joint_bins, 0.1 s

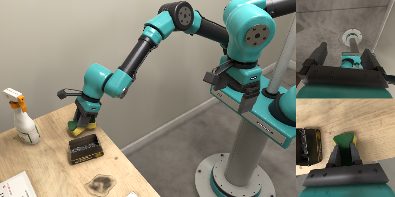R joints -8 57 68 -42 33 33, 883 -183 44, 51 1 -86, 1 -100 0, 28. L joints -21 18 96 -19 75 19, 557 202 288, 0 0 -100, -14 -99 0, 94. Camera 1020 532 698, -41 -67 -62, -85 52 0

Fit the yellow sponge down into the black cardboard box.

124 127 125 126 133 135 60 128 128 128 128 128 128 255
